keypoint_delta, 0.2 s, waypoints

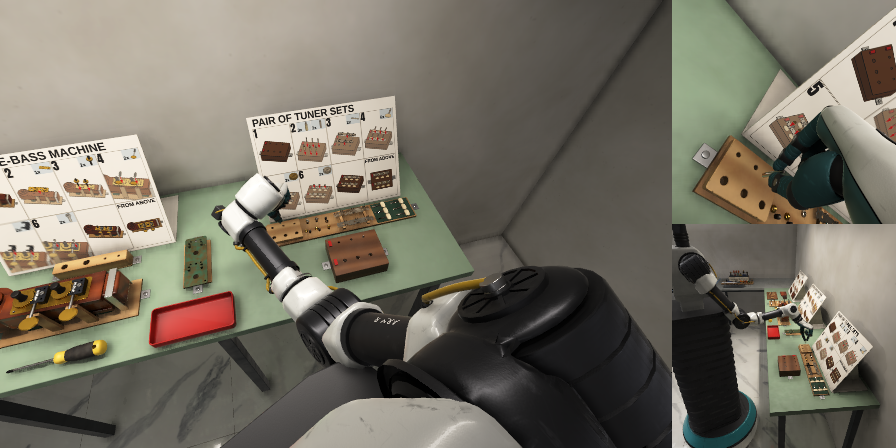R -157 661 551, 20 98 6, -26 0 96, 0, tips 15 37 124, 16 53 126, 6 43 68, -10 40 61, -21 40 55. Base. Head -38 52. Camera 747, 0 78 62, 100 0 0

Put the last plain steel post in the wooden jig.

R550498485501500498501500498t501506498i501493498m500500498r500501499l500501499 B500500500
